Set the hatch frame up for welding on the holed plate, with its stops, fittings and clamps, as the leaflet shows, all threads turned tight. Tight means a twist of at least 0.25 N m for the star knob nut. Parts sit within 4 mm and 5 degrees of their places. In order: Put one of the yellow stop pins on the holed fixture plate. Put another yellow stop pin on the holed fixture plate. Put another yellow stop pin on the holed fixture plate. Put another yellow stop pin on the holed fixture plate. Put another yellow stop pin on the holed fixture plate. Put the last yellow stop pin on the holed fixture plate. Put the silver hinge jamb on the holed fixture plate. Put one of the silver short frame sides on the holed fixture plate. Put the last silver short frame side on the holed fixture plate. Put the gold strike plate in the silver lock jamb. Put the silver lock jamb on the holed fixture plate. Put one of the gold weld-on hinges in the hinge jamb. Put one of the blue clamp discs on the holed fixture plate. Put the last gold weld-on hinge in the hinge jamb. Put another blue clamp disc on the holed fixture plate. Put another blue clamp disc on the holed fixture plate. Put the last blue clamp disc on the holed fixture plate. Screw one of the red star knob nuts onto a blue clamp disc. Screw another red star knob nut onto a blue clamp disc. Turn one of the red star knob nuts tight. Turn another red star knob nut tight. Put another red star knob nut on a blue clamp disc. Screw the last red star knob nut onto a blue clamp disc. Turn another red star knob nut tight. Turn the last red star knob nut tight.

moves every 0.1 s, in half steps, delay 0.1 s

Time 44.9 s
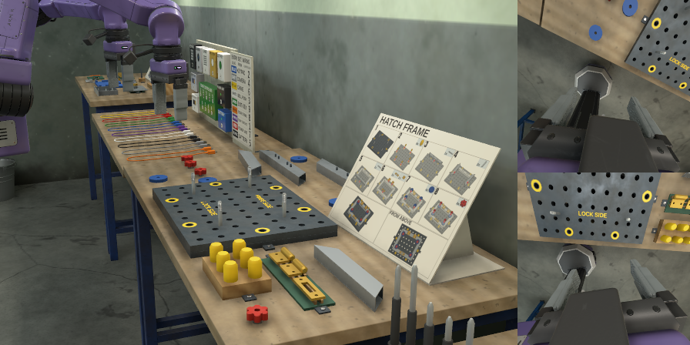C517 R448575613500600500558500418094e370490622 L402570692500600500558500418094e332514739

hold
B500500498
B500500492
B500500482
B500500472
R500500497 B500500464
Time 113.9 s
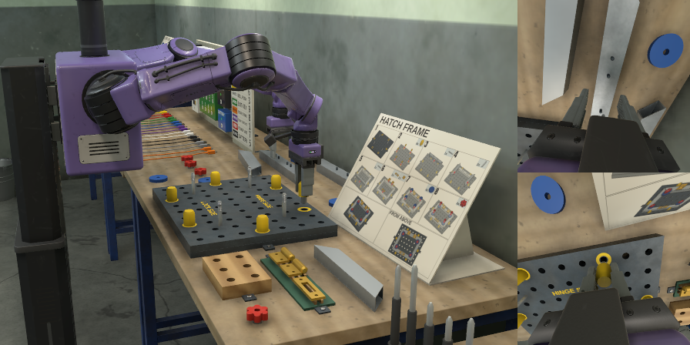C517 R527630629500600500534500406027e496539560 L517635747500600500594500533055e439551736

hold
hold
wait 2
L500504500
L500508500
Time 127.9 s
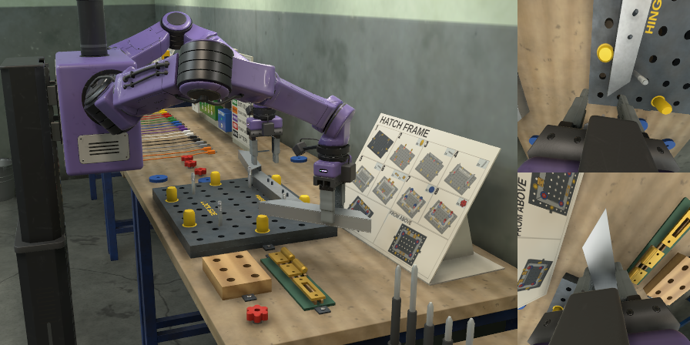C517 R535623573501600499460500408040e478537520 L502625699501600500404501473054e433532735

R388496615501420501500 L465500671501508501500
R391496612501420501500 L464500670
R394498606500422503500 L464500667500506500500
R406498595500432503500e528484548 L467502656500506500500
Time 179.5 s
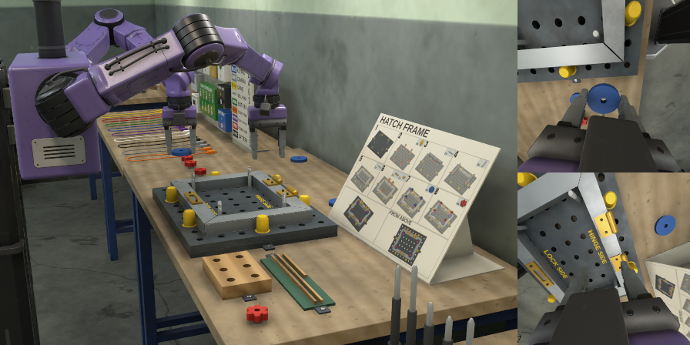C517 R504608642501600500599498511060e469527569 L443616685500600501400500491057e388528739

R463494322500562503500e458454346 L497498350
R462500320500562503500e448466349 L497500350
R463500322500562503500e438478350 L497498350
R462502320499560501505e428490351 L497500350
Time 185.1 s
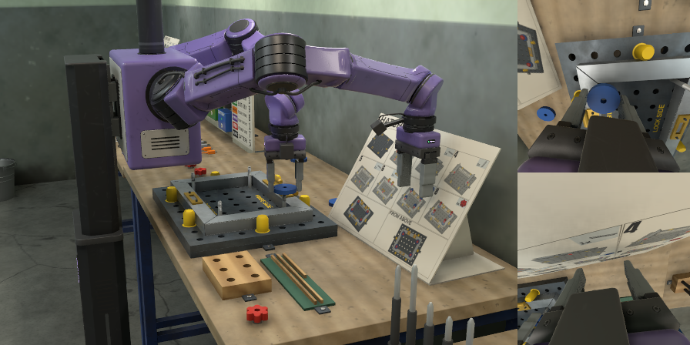C517 R583609570500600500535500406072e511536532 L515622616500600500400500491057e490536690

hold
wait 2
L497500500
L497502500
L496508498
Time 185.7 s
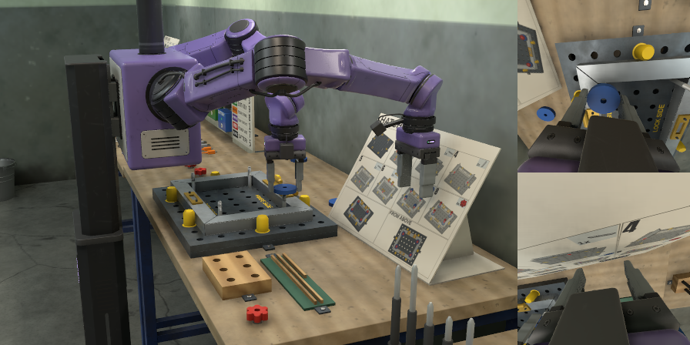C517 R583609570500600500534500406072e511536531 L515622616500600500400500491057e490536690

L497510500
L497514500
L500514500
L500514500
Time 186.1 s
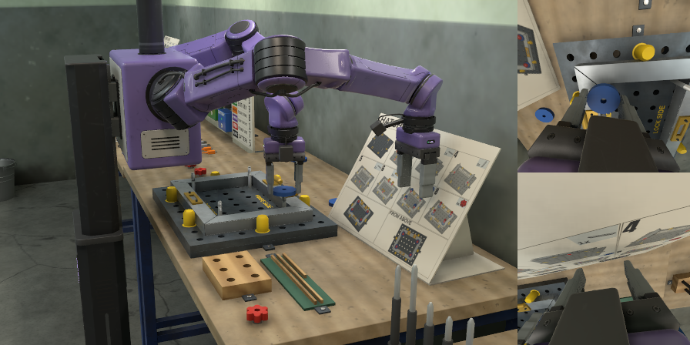C517 R583609570500600500534500406072e510536531 L514624615500600500400500491057e490537689

L500514500
L500514500
L500514500
L500514500
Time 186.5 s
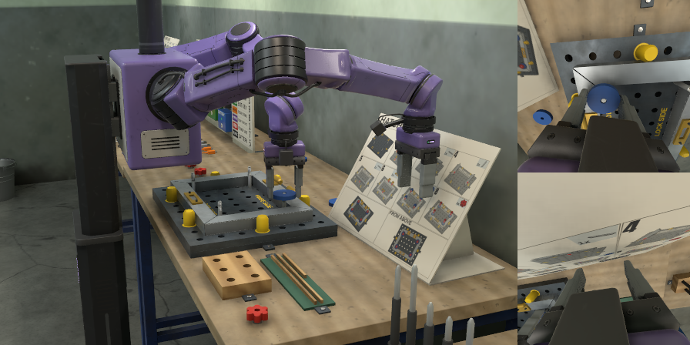C517 R583609570500600500534500406072e510536531 L514626615500600500400500491057e491539689

L499514501
L499516501
L499516501
L500514500
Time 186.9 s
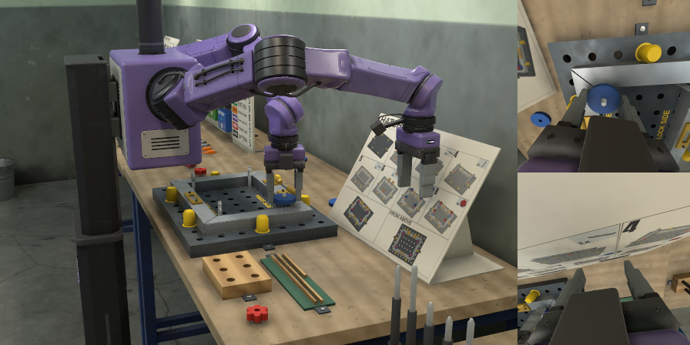C517 R583609570500600500534500406072e510536531 L514629615500600500400500491057e491540689

L500512500
L500510500
L500506500500500500515
hold
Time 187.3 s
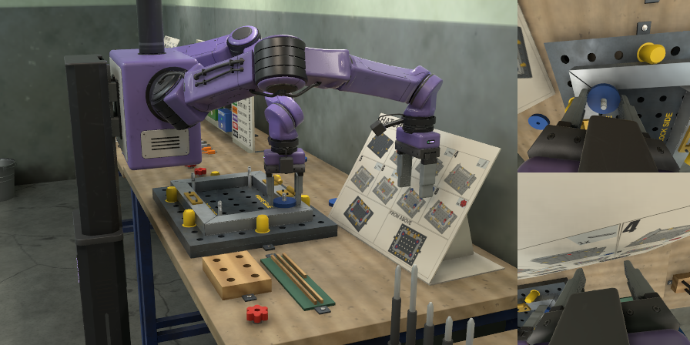C517 R583609570500600500534500406072e510536531 L514631615500600500400500491057e491541688

hold
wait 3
L499486501
L498472504
L501460521
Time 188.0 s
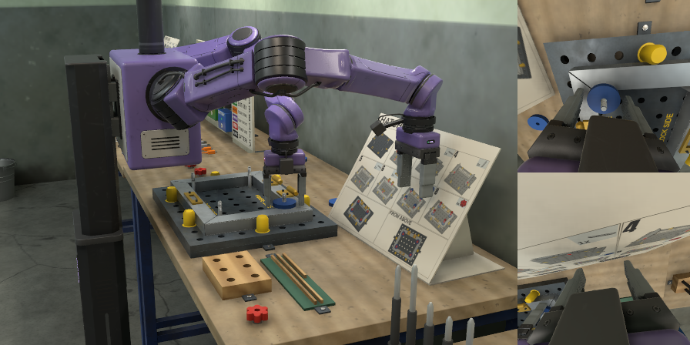C517 R583609570500600500534500406072e510536531 L514631615500600500400500491072e491541688

R498496504 L503456541
R494484514 L507466578
R485470531 L511480612
R468454562 L516492644e477470614
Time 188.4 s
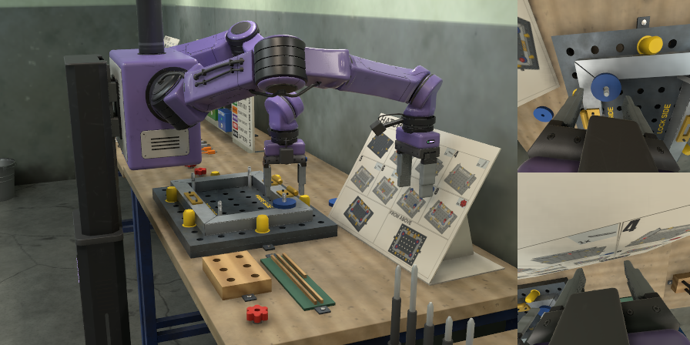C517 R583609570500600500534500406072e510536531 L515625620500600500400500491072e490537694

R453448593 L516496662
R437458624e505462528 L515498672
R427474642e513460543 L515498675
R422488654e519462556 L514500677
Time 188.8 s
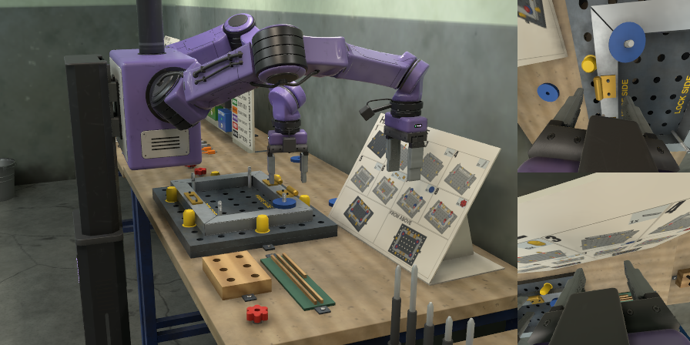C517 R576601585500600500534500406072e511530535 L518624646500600499400500491072e484532717

R422496657e524458570 L516500676
R427500663e528460586 L517500678
R434500664e531462602 L517500678
R447500669e535468617 L517500678
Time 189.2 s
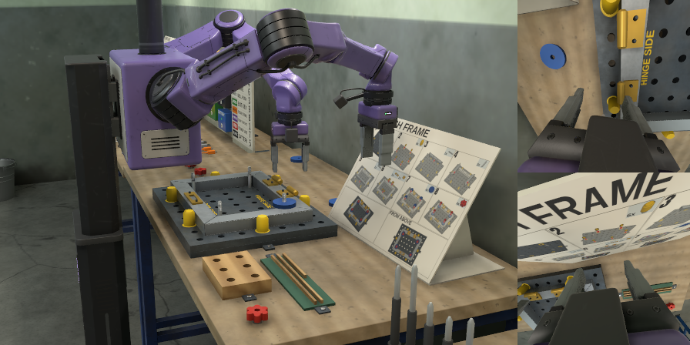C517 R566600605500600499534499406072e513525543 L520624669500600499400500491072e477531731

R457500674e533476630 L516502676
R465502677e531486640 L516500676
R469502676e524496644 L517502678
R472502665e516504638 L517500678
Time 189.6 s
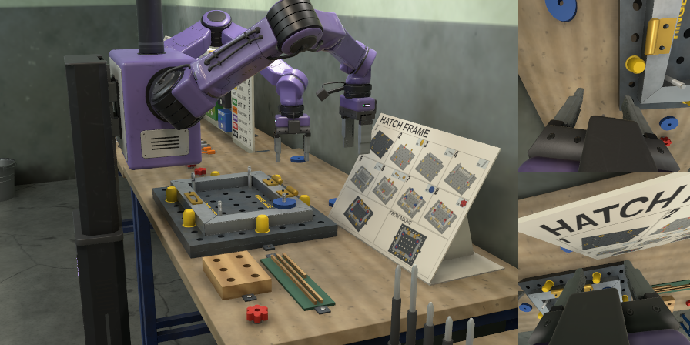C517 R558600634500600499534499406072e520520567 L523624699500600499400500491072e463532747

R476504648e509510622 L517500678
R482520613 L516500676
R487540577 L517500675
R496572542 L519500676
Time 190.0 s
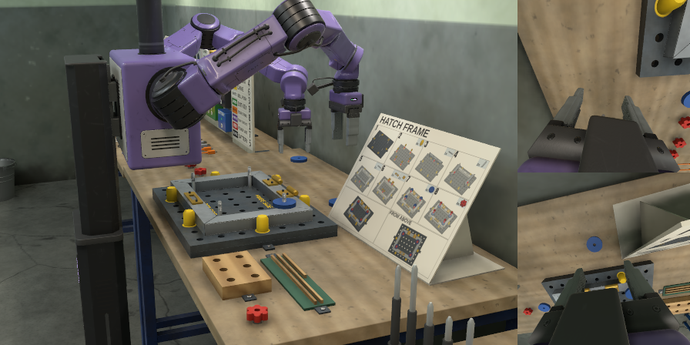C517 R555601654500600499534499406072e521521582 L526624722500600499400500491072e456534753

R499596520 L519500676
R501616507e522552521 L519498676
R500622503e523558519 L517500675
R500624500e523564519 L515508663
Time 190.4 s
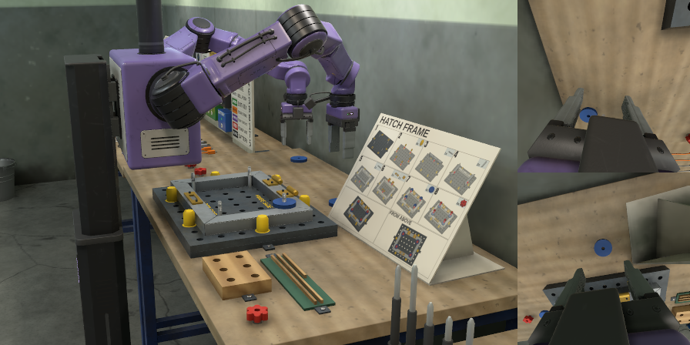C517 R554613659500600499534499406072e523527588 L529624749500600499400500491072e451537756

R500620500 L514518648
R499602499 L510544614
R500576497 L508566580
R501546499 L507574546
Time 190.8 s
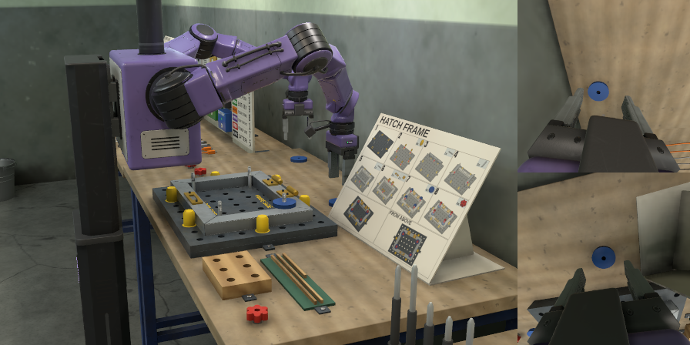C517 R554633659500600499534499406072e527538592 L531628774500600499400500491072e455545757

L505564520
R500508500 L501542507
L501522501
hold
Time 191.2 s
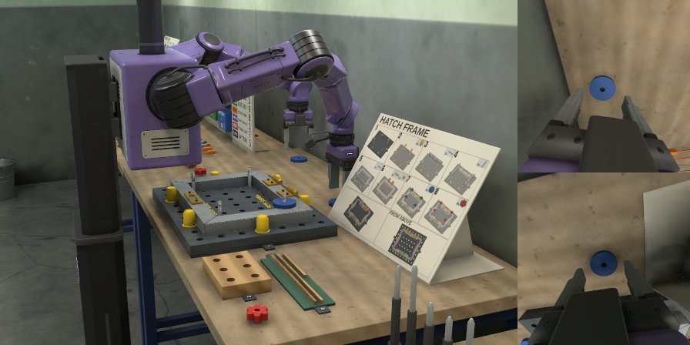C517 R554638659500600500534500406072e527539593 L532636778500600500400500491072e457549756

hold
hold
hold
R499508499 L501508499
R497516497 L501516499500502500500
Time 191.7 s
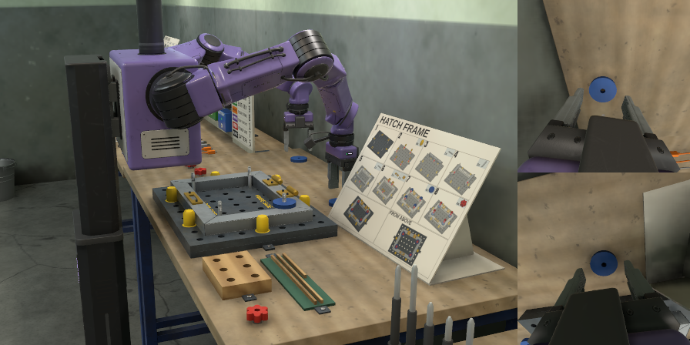C517 R554638659500600500534500406072e527539593 L532638778500600500400500491072e457550756

R496532498 L504532499
R496542498 L504542499
R497544500 L503544500
R499538499 L500538500
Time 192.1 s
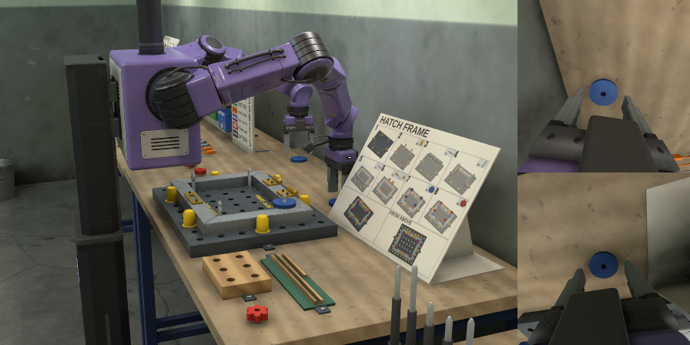C517 R553641659500600500534500406072e527541594 L532641778500600500400500492072e459552756

R500524500e506522500
Re504514496
R500504500
hold
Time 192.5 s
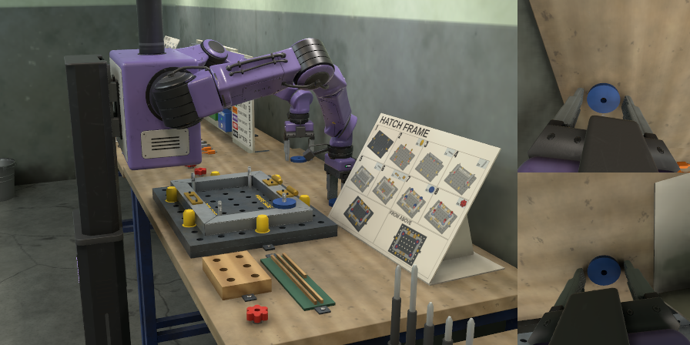C517 R553646659500600500534500406072e528544594 L532646778500600500400500492072e460554755

hold
R500500500500500500474 L500500500500500500474
hold
hold
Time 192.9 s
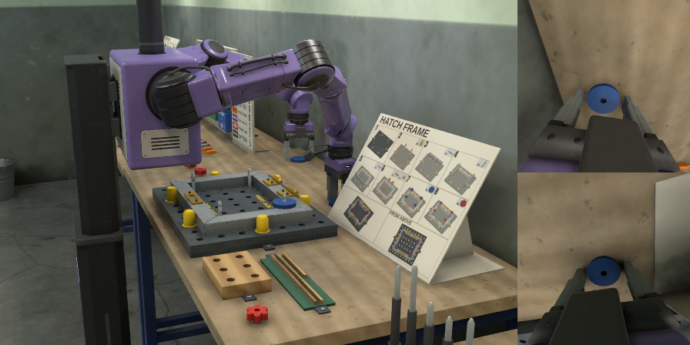C517 R553646659500600500534500406057e528544594 L532646778500600500400500492057e460554755

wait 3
R500490500 L500484500
R499478499 L499464496
R492452497 L497428479
R480428496 L490398454
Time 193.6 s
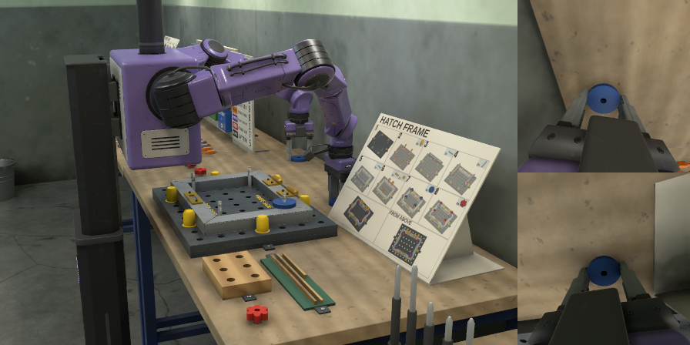C517 R553645659500600500534500406057e528544594 L532645778500600500400500492057e460554755

R458406493 L483372417
R435394489e477418467 L479366383
R417392478 L483380355
R408394462 L492404336
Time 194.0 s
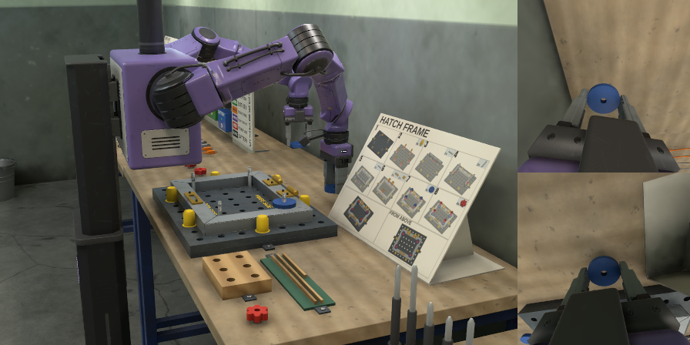C517 R549634659500600500534500406057e526534591 L531628768500600500400500492057e453543757

R412410440 L508436326
R424428418e464428411 L524464323
R439454396e470450397 L534484322
R455474378 L541494320
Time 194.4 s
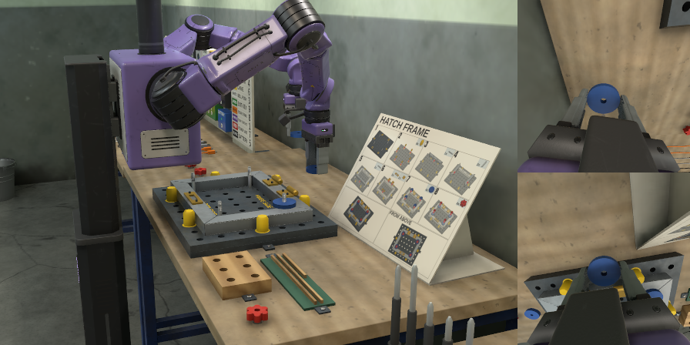C517 R536619652501600500534500406057e520521581 L531617744500600500400500492057e452534755

R465490368 L541498320
R470496367 L541500323
R473498380e466498384 L538498332
R476498397 L536500347
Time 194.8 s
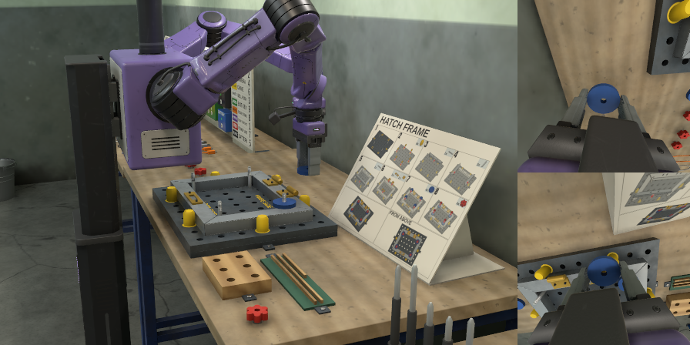C517 R529616631500600500534500406057e514515559 L538616714500600501400500492057e467532743

R482500424 L529498378
R486500447 L520500410
R491500470 L512498448
R495500486
